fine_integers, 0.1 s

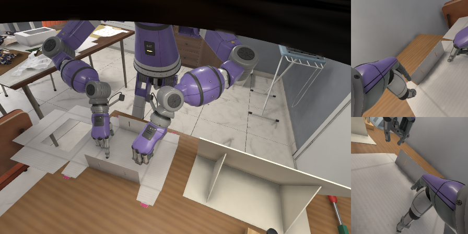R 468 -28 26, -3 7 -100, 95 31 0, 70, tips 15 -12 123, 15 103 125, 6 43 75, -10 40 66. L 543 152 108, 0 3 -100, -92 40 1, 15, tips 15 -26 124, 16 -68 125, 6 -44 74, -10 -40 66. Base. Camera 874 281 607, -75 -10 -66, -21 97 10
46762,-2806,2633,-18012,-24930,-692,7014,1528,-1183,12310,1521,10312,12456,583,4349,7468,-1017,3992,6635,54322,15194,10850,-17134,26135,354,1460,1527,-2601,12439,1555,-6761,12529,613,-4361,7409,-980,-4044,6598,0,0,0

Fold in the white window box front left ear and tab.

47423,127,2534,-17744,-25012,-714,7007,1514,-1204,12352,1568,10518,12364,582,4348,7460,-1019,3992,6627,57587,18345,10356,-17288,25885,1333,1493,1502,-2523,12488,1525,-6804,12555,604,-4356,7411,-978,-4044,6605,18,3,3
